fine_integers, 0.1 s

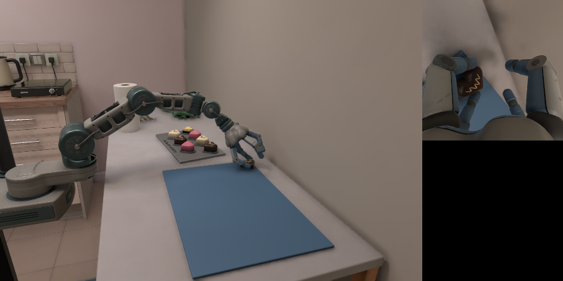R 889 -73 55, 59 -39 -71, 4 -86 50, 78, tips 0 -52 158, 45 0 157, 0 45 157, -51 0 157. Base. Camera 394 -1010 517, 29 89 -35, 95 -30 1
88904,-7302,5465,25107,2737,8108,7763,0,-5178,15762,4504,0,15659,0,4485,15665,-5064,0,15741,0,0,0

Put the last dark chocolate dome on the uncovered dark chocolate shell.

87429,-7181,8496,25084,2295,7971,6220,0,-4795,15733,4483,0,15677,0,4464,15683,-4454,0,15656,1,1,-1
